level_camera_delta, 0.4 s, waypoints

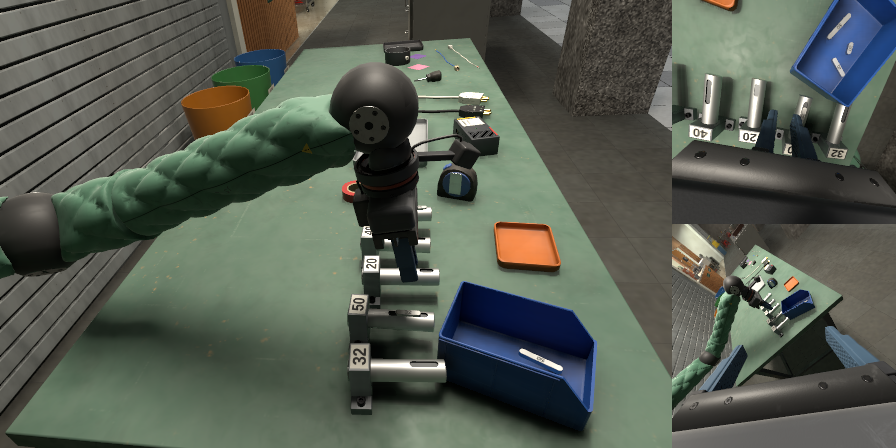R 56 107 -78, 19 48 86, 82 41 -41, 110. L 60 354 404, 17 98 -2, -15 1 -99, 20. Camera 454, -5 57 82, 100 9 0

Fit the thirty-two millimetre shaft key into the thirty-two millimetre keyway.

R500500500500500500500 L493500472500502502500
